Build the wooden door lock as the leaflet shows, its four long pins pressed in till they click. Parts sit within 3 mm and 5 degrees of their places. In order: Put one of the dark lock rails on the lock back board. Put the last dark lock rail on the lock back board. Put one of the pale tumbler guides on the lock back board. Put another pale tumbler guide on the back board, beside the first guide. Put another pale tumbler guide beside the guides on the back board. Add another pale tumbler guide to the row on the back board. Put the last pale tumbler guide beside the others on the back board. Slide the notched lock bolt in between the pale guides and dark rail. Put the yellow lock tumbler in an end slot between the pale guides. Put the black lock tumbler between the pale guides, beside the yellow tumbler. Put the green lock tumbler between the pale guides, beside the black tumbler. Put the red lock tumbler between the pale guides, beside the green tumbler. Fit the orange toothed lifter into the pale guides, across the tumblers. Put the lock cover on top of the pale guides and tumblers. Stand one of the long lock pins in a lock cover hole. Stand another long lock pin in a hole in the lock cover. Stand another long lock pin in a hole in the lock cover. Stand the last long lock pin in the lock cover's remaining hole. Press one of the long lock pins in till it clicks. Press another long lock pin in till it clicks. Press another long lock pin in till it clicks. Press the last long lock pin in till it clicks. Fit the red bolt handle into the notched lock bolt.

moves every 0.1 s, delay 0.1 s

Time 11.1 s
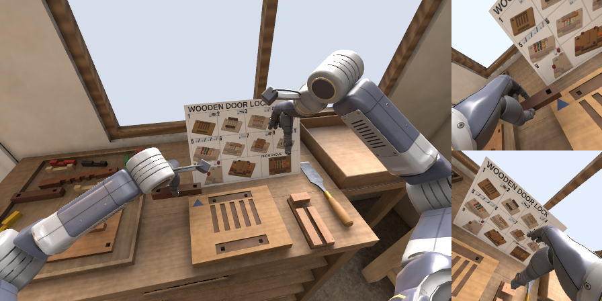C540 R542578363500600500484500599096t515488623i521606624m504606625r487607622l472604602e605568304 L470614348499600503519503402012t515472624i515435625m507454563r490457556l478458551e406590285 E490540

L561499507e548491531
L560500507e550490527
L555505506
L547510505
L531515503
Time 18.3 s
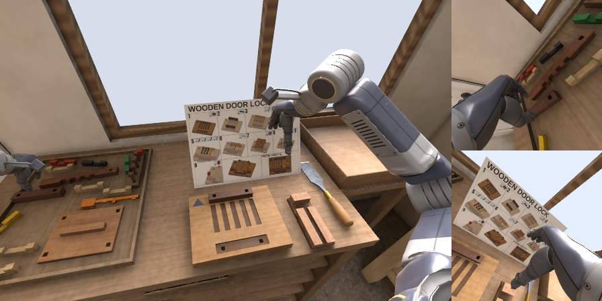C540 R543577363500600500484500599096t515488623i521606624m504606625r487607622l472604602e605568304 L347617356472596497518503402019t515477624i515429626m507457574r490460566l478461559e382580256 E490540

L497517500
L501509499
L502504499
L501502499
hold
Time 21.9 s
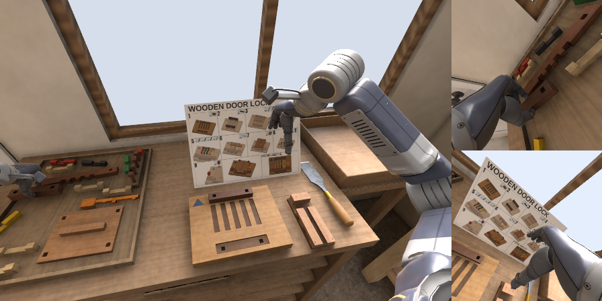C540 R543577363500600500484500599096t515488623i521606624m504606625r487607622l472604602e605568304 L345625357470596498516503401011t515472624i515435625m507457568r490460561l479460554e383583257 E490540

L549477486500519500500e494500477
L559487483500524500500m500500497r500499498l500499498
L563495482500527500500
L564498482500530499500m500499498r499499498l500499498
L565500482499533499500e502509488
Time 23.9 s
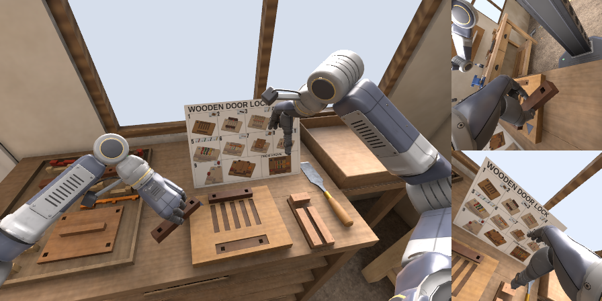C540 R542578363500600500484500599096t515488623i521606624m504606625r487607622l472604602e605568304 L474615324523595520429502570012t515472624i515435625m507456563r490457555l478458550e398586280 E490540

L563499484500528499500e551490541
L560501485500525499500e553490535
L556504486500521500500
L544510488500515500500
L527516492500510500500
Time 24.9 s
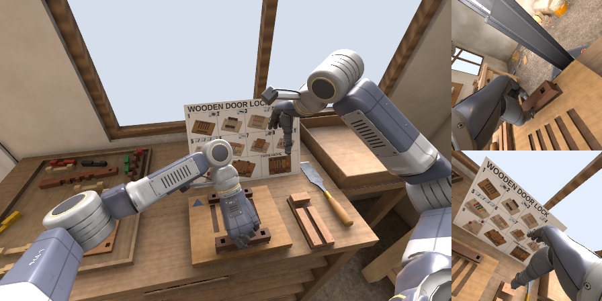C540 R542577363500600500484500599096t515488623i521606624m504606625r487607622l472604602e605568304 L515623313530595503482503598012t515472624i515435625m507456563r490457555l478458550e434584302 E490540

hold
hold
hold
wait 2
L498500499
hold
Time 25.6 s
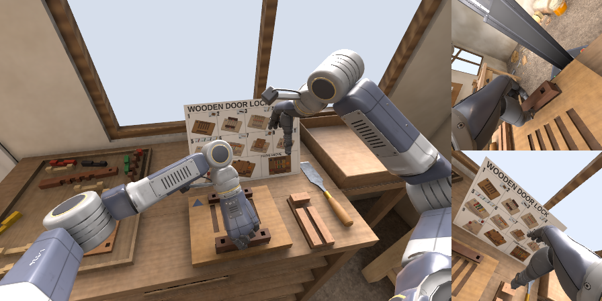C540 R542577363500600500484500599096t515488623i521606624m504606625r487607622l472604602e605568304 L515624313530595503482503598012t515472624i515435625m507456563r490457555l478458550e434584302 E490540

L498499498
hold
hold
hold
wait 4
L499502499
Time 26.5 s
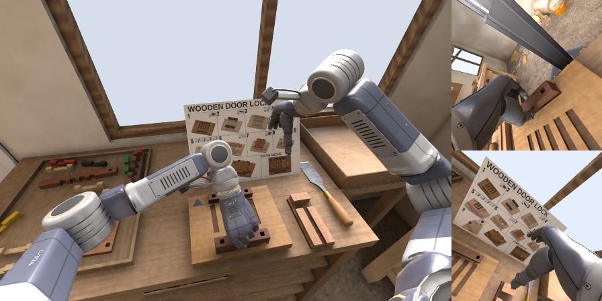C540 R542577363500600500484500599096t515488623i521606624m504606625r487607622l472604602e605568304 L515624313530595503482503598012t515472624i515435625m507456563r490457555l478458550e433584302 E490540

L500505499
L500506499
L499505498e499499500
L499504498
L499503499
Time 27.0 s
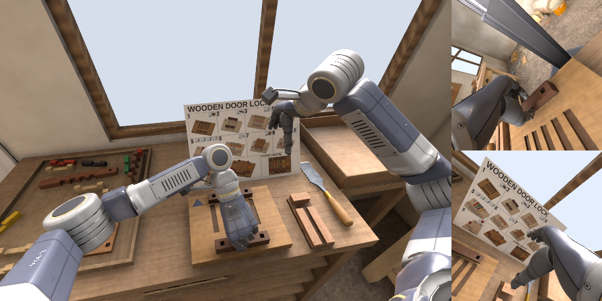C540 R542578363500600500484500599096t515488623i521606624m504606625r487607622l472604602e605568304 L515627313530595503482503598012t515472624i515435625m507456563r490457555l478458550e433585301 E490540

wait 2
L499501499t500492498i501508498
Lt500497500i500503500
L499501499t500501500i500499500
Lt500502500i500498500
Lt500503500i500497500
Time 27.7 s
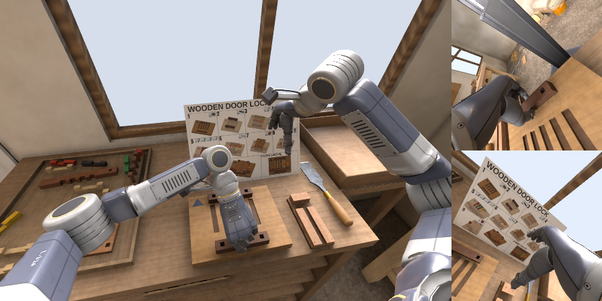C540 R542578363500600500484500599096t515488623i521606624m504606625r487607622l472604602e605568304 L515628313530595503482503598014t514474624i515434626m507456563r490457555l478458550e433585301 E490540

Lt500503500i500497500
Li500497500m500500501
Lm500501505r500501502l500501501
Lt501501500i500498500m500502507r500502506l501502505
L499498499m499501507r500502505l501503505
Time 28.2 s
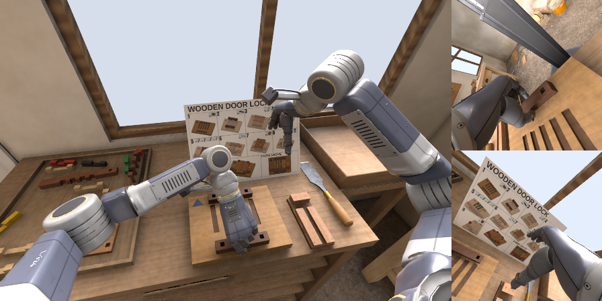C540 R542578363500600500484500599096t515488623i521606624m504606625r487607622l472604602e605568304 L515628313530595503482503598018t514477624i515430626m507456566r490457556l478459551e433585301 E490540

L499495499m499500506r500502507l501502506
L499490499500499500500m499499504
L498484498500498500500m500500502r500501504l500500503
L489477498500494500500m500499502r500500502
L477473498500489501500l500500502
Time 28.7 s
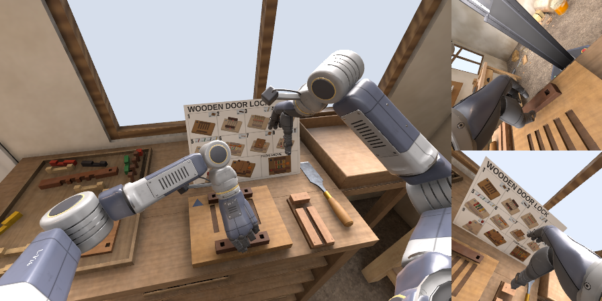C540 R542578363500600500484500599096t515488623i521606624m504606625r487607622l472604602e604568304 L514622313529596503479503598019t515477624i515428626m506457573r490460565l479461558e432584302 E490540

L460477497500484502500r500500501e458496486
L447486496499479502500e445501474
L440493496498474502500e442507463
L438498496498471502500e445511454
L439500496498468502500e450511447
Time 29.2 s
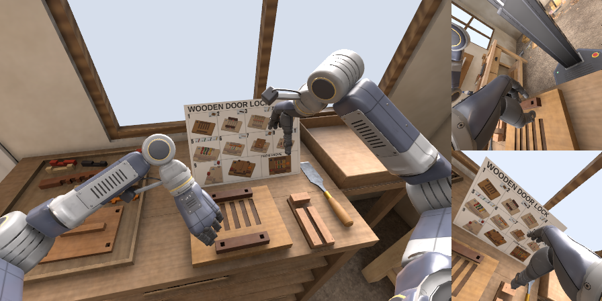C540 R542577363500600500484500599096t515488623i521606624m504606625r487607622l472604602e605568304 L488614312523597513444503583020t515477624i515428626m506456574r490460566l478461560e409584290 E490540

L439500496497466502500e457510442
L440499497497464502500e465509439
L441499498496463502500e473508439
L442499498496463501500e481506441
L443500498496463501500e487505444
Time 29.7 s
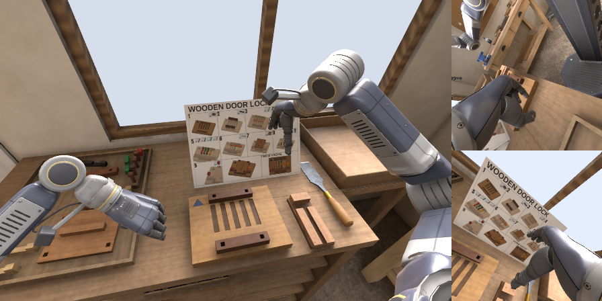C540 R542577363500600500484500599096t515488623i521606624m504606625r487607622l472604602e605568304 L455614312509598518404504529020t515477624i515428626m506456574r490460566l478461560e387590258 E490540

L444500498496463501500e492503448
L445500498496464500500e497504452
L446499498497464499500e501503457
L445499498497463499500e503502461
L444499498497463499500e505501466
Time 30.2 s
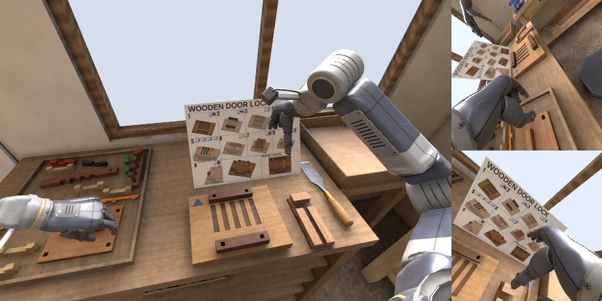C540 R542577363500600500484500599096t515488623i521606624m504606625r487607622l472604602e605568305 L424614311499599513408505460020t515477624i515428626m506456574r490460566l478461560e383592230 E490540

L443500498497463498500e505500472
L441500498497463498500e505499476
L439499498498464498500e504498481
L439499498499466498500e502496486
L439500498499467498500e500496491
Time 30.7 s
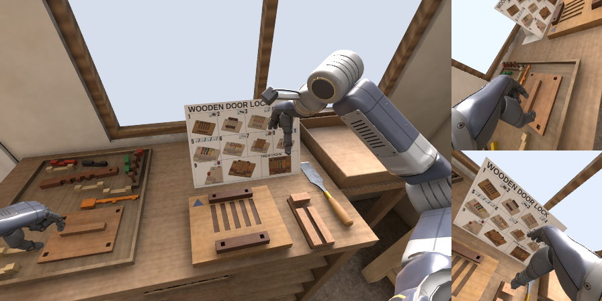C540 R542577363500600500484500599096t515488623i521606624m504606625r487607622l472604602e605568305 L391614310497600506456504410020t515477624i515428626m506456574r490460566l478461560e386592215 E490540

L438500498499469498500e499495496
L439501498500472498500e498495500
L445508498500477498500e498498502
L454515498500482499500e499501504
L470519499501488500500e502506503
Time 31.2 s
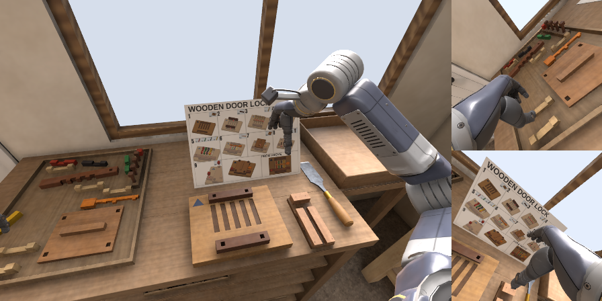C540 R542577363500600500484500599096t515488623i521606624m504606625r487607622l472604602e605568305 L359617309500600504507504400020t515477624i515428626m506456574r490460566l478461560e385590212 E490540

L487520499501493500500
L497515499500496501500
L500509500
L501504500
L502502500
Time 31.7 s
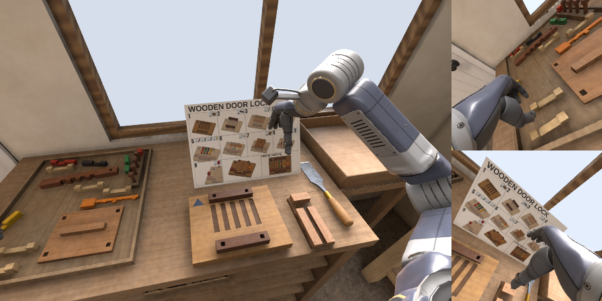C540 R542577363500600500484500599096t515488623i521606624m504606625r487607622l472604602e605568305 L353625309499600504517504402020t515477624i515428626m506456574r490460566l478461560e387593213 E490540

L502501499
L501500499
hold
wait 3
L502499499
L502499500
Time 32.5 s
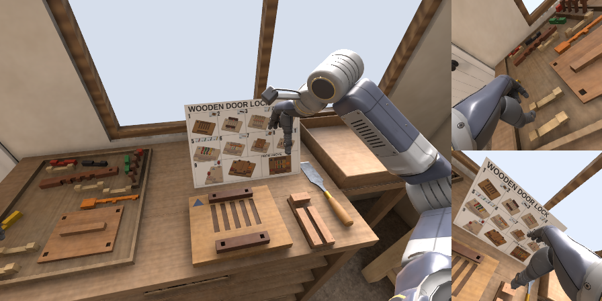C540 R542577363500600500484500599096t515488623i521606624m504606625r487607622l472604602e605568305 L353625309499600504517504402020t515477624i515428626m506456574r490460566l478461560e387594213 E490540

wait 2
L501499499
hold
L501501499t500496501i500506500
L501503499
L500505499t500496500
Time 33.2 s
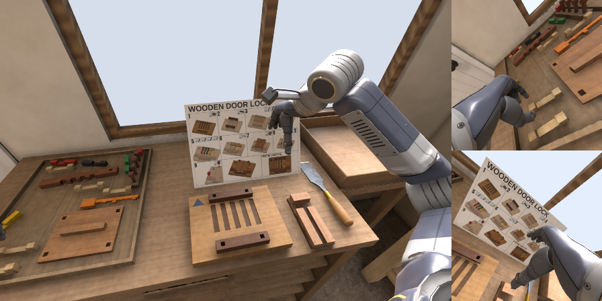C540 R542577363500600500484500599096t515488623i521606624m504606625r487607622l472604602e605568305 L353626309499600504517504402017t515476625i515431626m506456574r490460566l478461560e387594213 E490540

L500505499t500496499i500505499
L501506499t500498500i500501500
L501508499
L501507499i500499500
L501503499500500499500
